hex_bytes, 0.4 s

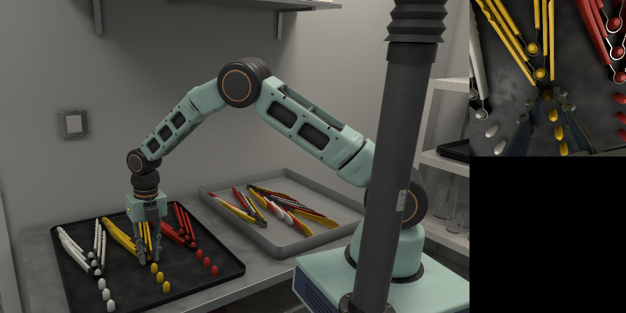R -223 583 885, -1 100 0, 86 0 51, 25. Base. Camera 614, 1 31 95, 100 -3 0

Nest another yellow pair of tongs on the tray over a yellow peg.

7FF8027FC800800800A3B800800800
